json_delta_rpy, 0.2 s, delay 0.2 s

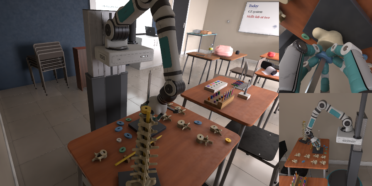R 421 -11 85, -54 -7 -84, -7 -99 13, 31, tips 0 -24 146, 15 -5 142, 14 19 145, -15 19 146, -22 -7 146. Base. Camera 978 -493 574, -72 54 -44, 58 81 5

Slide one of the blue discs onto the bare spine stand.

{"arm": {"position": {"x": 0.2, "y": 0.2, "z": -0.3}, "grip": 0.22, "thumb": {"thumb_x": 0.0, "thumb_y": -1.2, "thumb_z": 0.2}, "index": {"index_x": 1.0, "index_y": 0.0, "index_z": -0.3}, "middle": {"middle_x": 0.4, "middle_y": 1.4, "middle_z": 0.1}}}
